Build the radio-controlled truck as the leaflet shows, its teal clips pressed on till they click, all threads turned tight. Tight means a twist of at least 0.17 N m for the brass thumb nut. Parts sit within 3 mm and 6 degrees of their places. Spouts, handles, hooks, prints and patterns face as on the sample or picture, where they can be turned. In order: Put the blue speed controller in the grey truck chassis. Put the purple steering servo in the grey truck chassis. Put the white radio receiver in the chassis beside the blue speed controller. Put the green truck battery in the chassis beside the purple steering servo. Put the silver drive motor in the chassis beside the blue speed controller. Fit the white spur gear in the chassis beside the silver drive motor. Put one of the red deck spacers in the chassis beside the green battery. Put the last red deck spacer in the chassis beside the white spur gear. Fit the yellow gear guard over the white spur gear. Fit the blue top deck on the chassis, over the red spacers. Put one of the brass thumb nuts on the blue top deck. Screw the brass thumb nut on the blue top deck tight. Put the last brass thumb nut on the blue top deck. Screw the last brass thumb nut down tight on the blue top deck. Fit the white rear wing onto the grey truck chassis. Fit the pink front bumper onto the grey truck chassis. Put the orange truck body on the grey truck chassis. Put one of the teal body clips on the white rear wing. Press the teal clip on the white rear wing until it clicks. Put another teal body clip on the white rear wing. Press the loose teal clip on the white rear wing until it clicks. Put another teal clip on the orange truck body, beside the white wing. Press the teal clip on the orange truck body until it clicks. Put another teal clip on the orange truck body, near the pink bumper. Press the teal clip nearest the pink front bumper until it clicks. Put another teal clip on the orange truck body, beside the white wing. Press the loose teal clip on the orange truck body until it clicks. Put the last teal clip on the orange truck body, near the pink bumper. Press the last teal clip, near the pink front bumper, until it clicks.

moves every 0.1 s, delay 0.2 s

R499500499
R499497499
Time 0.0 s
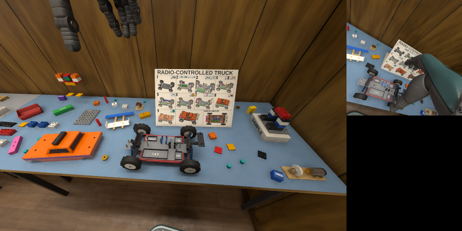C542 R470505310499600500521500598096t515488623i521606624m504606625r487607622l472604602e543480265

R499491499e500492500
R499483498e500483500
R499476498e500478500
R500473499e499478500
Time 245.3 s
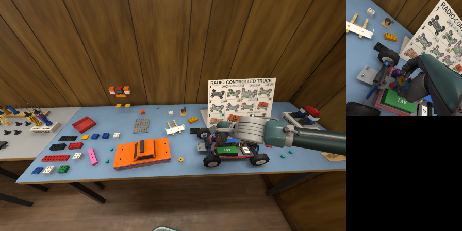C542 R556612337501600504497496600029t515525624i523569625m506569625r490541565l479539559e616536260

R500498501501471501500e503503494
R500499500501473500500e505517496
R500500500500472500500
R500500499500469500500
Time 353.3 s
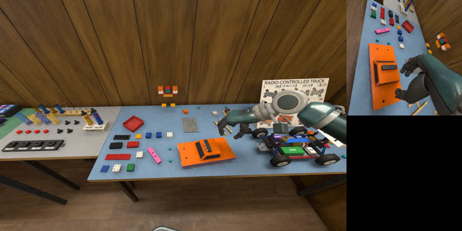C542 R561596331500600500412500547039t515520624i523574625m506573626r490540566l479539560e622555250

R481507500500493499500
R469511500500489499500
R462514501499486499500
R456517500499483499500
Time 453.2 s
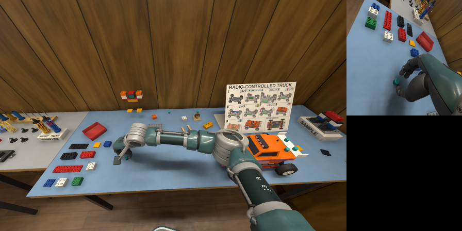C542 R440632326498600501407498536027t515526624i524568626m506568626r490540566l478539560e546583305

hold
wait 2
R501500499
R502500499
hold
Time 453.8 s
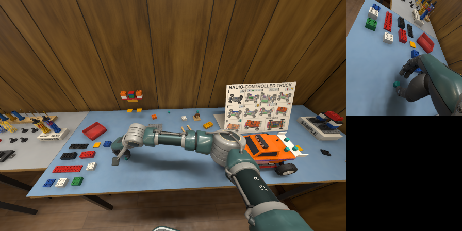C542 R439633326497600501407497536027t515526624i524568626m506568626r490540566l478539560e545583305

hold
R500500499
hold
R500503499e501499500
R500509498e501502499
R500513498499500501500e502508497
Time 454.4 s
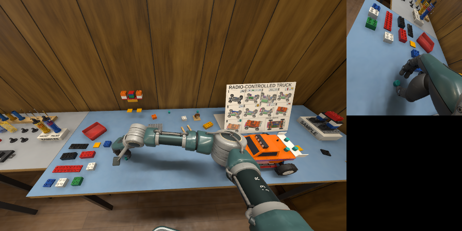C542 R440633326497600501407497536027t515526624i524568626m506568626r490540566l478539560e546583305

R500513499e500514495
R500510500e500513495
hold
hold
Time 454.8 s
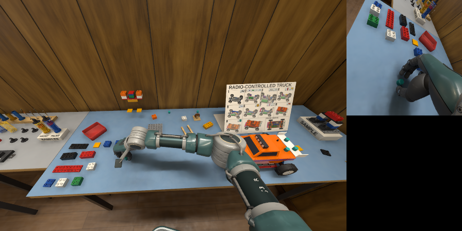C542 R440637326497600500407497536027t515526624i524568626m506568626r490540566l478539560e546586304

hold
Rt500505500i500494500m500494500
hold
Ri500494500m500494500
Rt500504500i500494500m500494500
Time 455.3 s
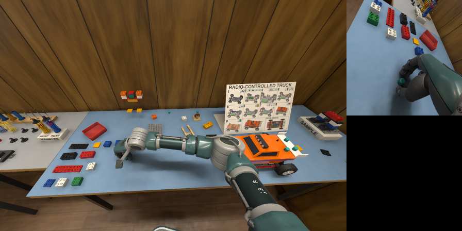C542 R440639326496600500407497536025t515526624i524567626m506567626r490540566l478539560e546587303

Rt499504500i500494500m500494500
Rt499504500i500493499m500494499
Rt500499500i500493499
Rt500503499i500498499m500498499
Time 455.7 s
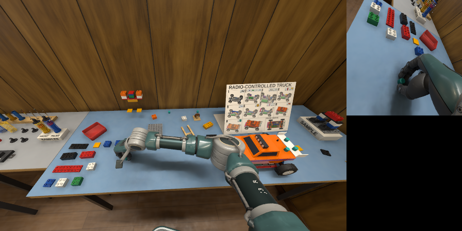C542 R440639326496600500407497536012t515532624i524559626m506559626r490540566l478539560e546587303

Rt501509498i499498499m500497499r500500499l500500499
Rt502514496i499498499m499496498r500500497l501500497
R500496499t501510497m499497498
R500489499m500496498r500500497
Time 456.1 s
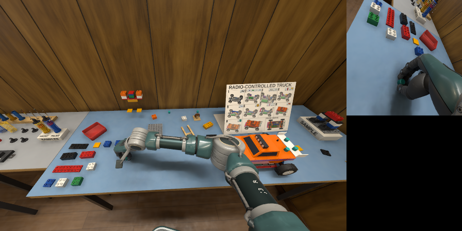C542 R440639326497600500407497536010t515531625i524556625m507557625r490540566l478539560e546587303

R500483499i499495498m500495498r500500497l501500498
R500482499l501500498
R500486499r500500497l500500498
R500493499t501509498r500500497l500500498
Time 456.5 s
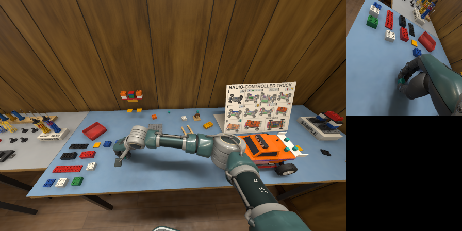C542 R440635326497600500407497536009t515533624i524556626m506557625r490540562l479539556e546586304

R500498499l500500498
Rr500501497l500501498
hold
R502496499
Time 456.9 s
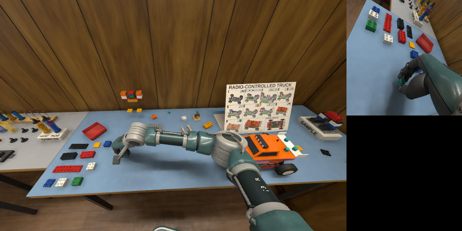C542 R440631326496600500407497536008t515533624i524556625m506557625r490540559l479539554e546584304

R507489499500502500500r500501499l500501499
R518484500500505500500t501510497
R531483500501508500500r500501499l500501499
R544484500501511499500r499501499e540491496
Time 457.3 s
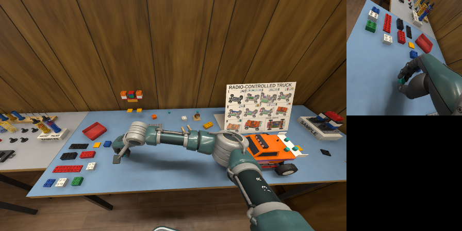C542 R441629326497600500407497537008t515533624i524556625m506557625r490541557l478541552e547583304

R551486500500513499500t501511496i498495498m500494497e547493492
R554487501500514500500i498494498r499501499e548494488
R555489502500515500500t501511497e547494485
R555489502500515499500
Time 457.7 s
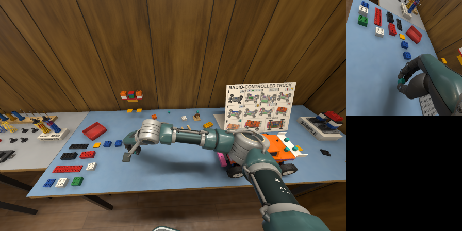C542 R457623326497600502414496550008t515533624i524556625m506557626r490542556l478542551e562580303

R554489502500514499500
R554489502500514499500
R554489502500514499500
R554489502500514500500
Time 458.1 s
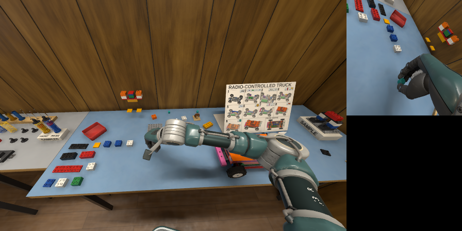C542 R481618327497600503426496567008t515533624i523556625m507557625r489543556l478542551e582578296

R554489503500515500500e539489469
R554489502499515499500e537487468
R554489502499514499500e534486466
R554489502500514499500
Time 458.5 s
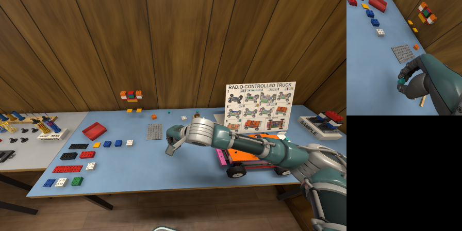C542 R504613329497600503442496581008t515533624i523556625m507557625r489543556l478542551e599575284

R554489503500515499500
R554489502500515499500
R554489502500514499500
R555488502500514500500
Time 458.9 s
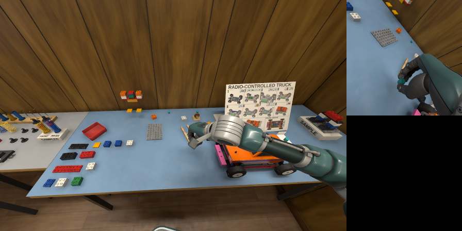C542 R527609330498600503460496592008t515533624i523556625m507557625r489543556l478542551e612570269

R555488502500515500500
R552491502500514499500
R548494502500513499500e510490470
R538500502500510499500e508492475
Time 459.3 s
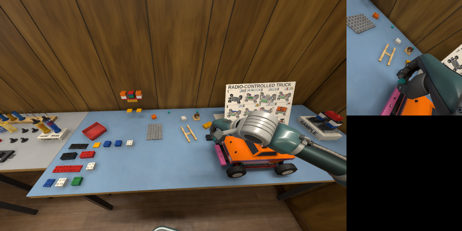C542 R551604331499600504480496598008t515533624i523556625m507557625r489543556l478542551e620566253

R524507501500507499500
R511510500
R503506500
hold
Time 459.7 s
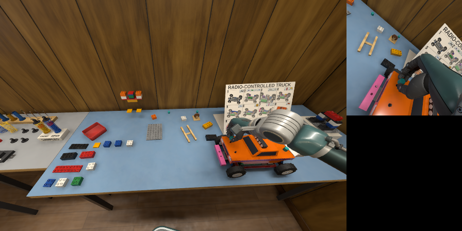C542 R567604332500600504495496600008t515533624i523556625m507557625r489543556l478542551e623563244

hold
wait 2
R498499499
R497499499
hold
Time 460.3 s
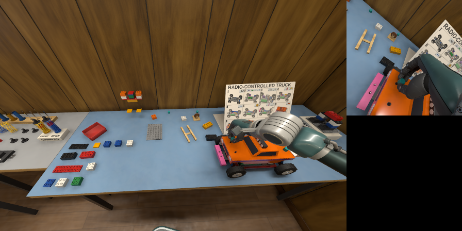C542 R568606332501600504496496600008t515533624i523556625m507557625r489543556l478542551e623563243

hold
hold
R499501499500500501500
R499502499500500502500
R499503499i499495498m499495498
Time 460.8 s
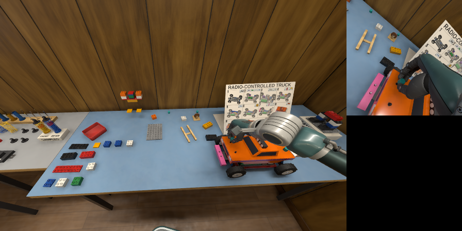C542 R568606332501600504496496600008t515533624i523556625m507557625r489543556l478542551e623563243

R499503499
R499506499
R499508499
hold
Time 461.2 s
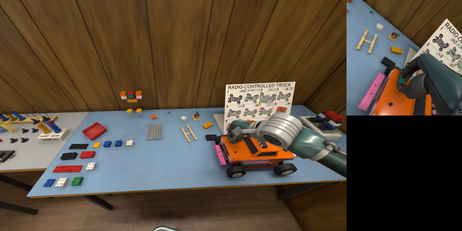C542 R568607332499600504496496600008t515533624i524556625m506557625r489543556l478542551e623564243

R498501499
hold
hold
Rt500509498i499496499m500496499
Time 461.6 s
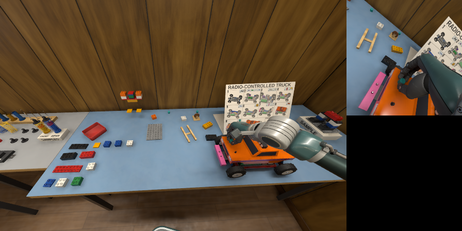C542 R568609332499600504496496600008t515533624i524556625m506557625r489543556l478542551e623565242

Rt500503499i500499499m500499499
Rt500499500i500501500m500501500
Rt501499500i500501500
Rt501498500i500502500m500502500
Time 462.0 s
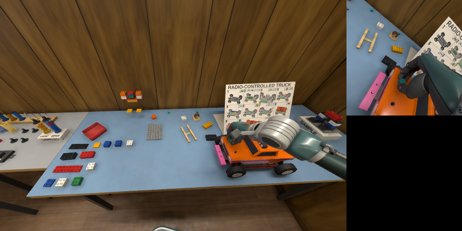C542 R568609332499600504496496600009t514533624i524557625m506558626r489543556l478542551e623565242

Rt500498500i500503500m500502500
Rt500497500i500503500m500504500
Rt500498500i500504500m500504500r500499502l500500501
Rt500501500i500503500r500499504l501498503
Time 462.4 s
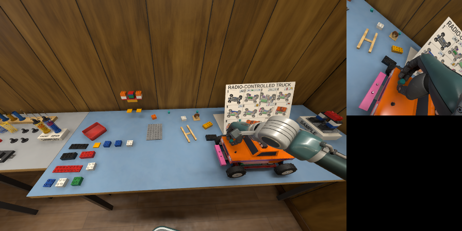C542 R568609332499600504496496600014t515530624i524559625m506560626r489543556l478542551e623565242

Rt500501500l501498506
Rr500499506l500499503
Rl500500502
R499498499r500500503l500500502
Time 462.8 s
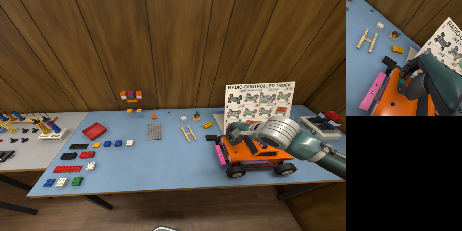C542 R568609332499600504496496600018t515530625i524563625m506563626r490541560l478540555e623565242

R499491500r500500502
R499484501499500501500r500500502
R499488509494501502500l501500502
R499496516490500504500r500500502
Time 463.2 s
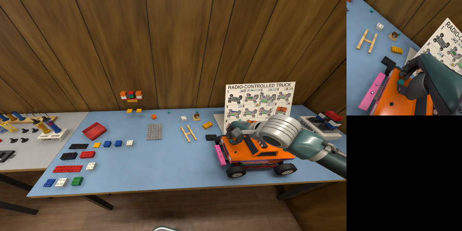C542 R568607332499600503496496600018t515530625i524563625m506563626r490541564l478540557e623564242

R499504514492500503500
R499508505l500499501
R499509499
R499511498
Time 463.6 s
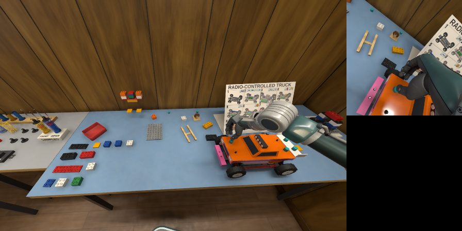C542 R568606337494600493496507600018t515530625i524563625m506563626r490541566l479540559e622564249

R499515499
R499518500
hold
Rt501500501
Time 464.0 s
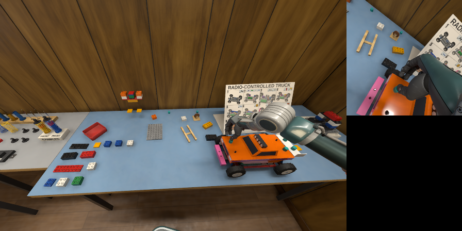C542 R568607338494600494496506600018t514530624i524563625m506563626r490541566l478539560e622565251

R499511498
R500504497
R500498494503500499500
R499494490506500497500
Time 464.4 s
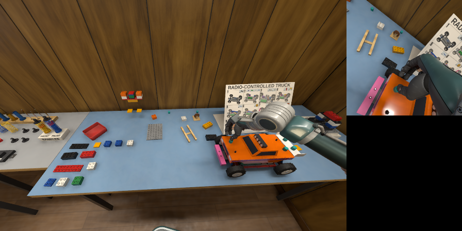C542 R568607338494600493496507600017t514531624i524563625m506563626r490541566l478539560e622565251

R498496485508500496500t501498501
R497502485509500497500t500499500
R498509490506500498500
R499511496
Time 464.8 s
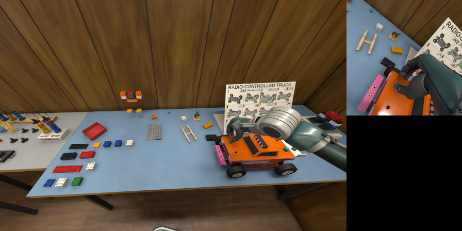C542 R568605333498600500496500600018t516530625i524563625m506563626r490541566l478539560e623564246

R499508500
hold
hold
hold
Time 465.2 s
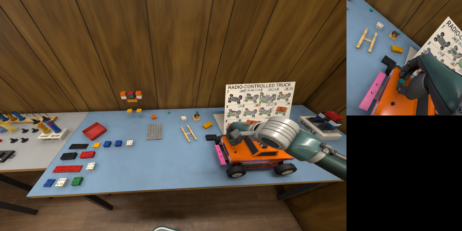C542 R568609332499600504496496600018t515530625i524563625m506563626r490541566l478539560e623565242

Rt500506500i500495500m500494500
R499499499
Rt500506500i500495500m500494500
Rt500501499i500495500m500499499
Ri500495500
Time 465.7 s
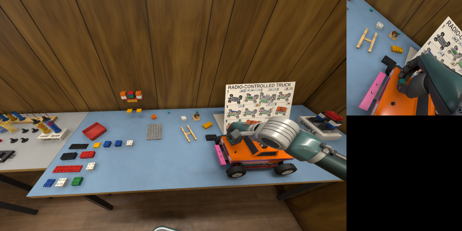C542 R568609332499600504496496600011t515533625i524559625m506559626r490541566l478539560e623565242

Rt500504499i500499500m500497499
Rt500510498i499498499m500495499r500500499l501501499
Rt501513497i499497498m500494498r500500497l501501497
hold
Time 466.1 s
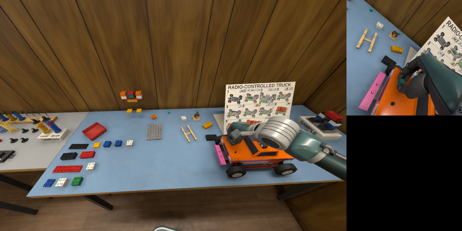C542 R568609332499600504496496600010t515533625i524557626m506558626r490541566l478539560e623565242

R498498500t501510497r500500497l501500497
R498497500r500500497l501500498
R499496500l501500498
Rt501512497i499496499r500500497l500500498
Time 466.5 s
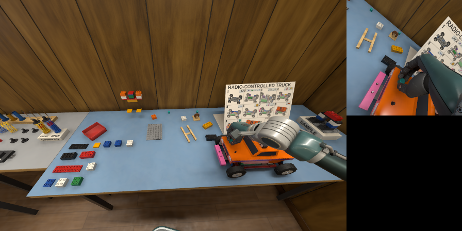C542 R568609332499600504496496600008t515534625i524557625m506558626r490541563l479540556e623565242

Rt501513496i499495498m500494497l500500498
R498496499t501514496r500501497l500500498
Rr500501497l500501498
Rm500493497l500501498
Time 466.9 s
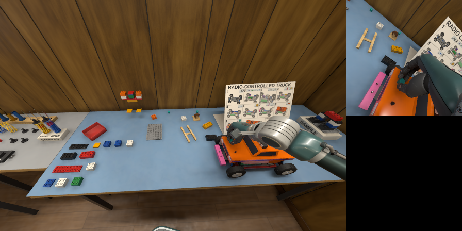C542 R568609332499600504496496600008t516534625i524557625m506558626r490540560l479540554e623565242

Rt500510497i499496499m500495498
Rt500503499i500499499m500498499r500500501l500500501
Rt500499500i500501500m500501500
Rt500499500i500501500
Rt500499500i500502501m500502500l500499500
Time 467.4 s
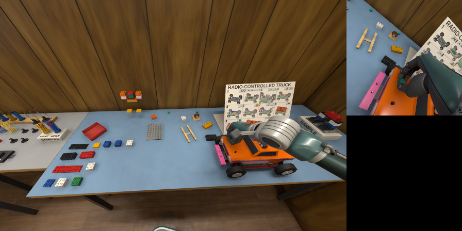C542 R568609332499600504496496600009t515534625i524557625m506559626r490541557l478541552e623565242

Rt500498500i500503500m500502500
Rt500495500i500506500m500505500r500499501l501499501
Rt500493499i500509499m500508499r500500502l500500503
Ri500507500m500506499r500500502l501500503
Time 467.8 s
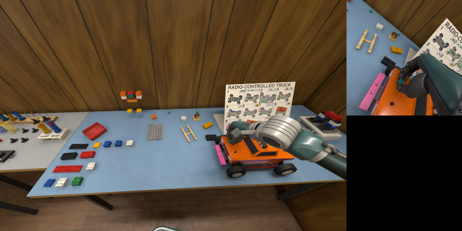C542 R568608332499600504496496600013t515532625i524559626m506561626r490541559l478540553e623565242

Rr500500502
Rt500499500r500500502l501500502
Rr500500502
Rr500500502l500500502
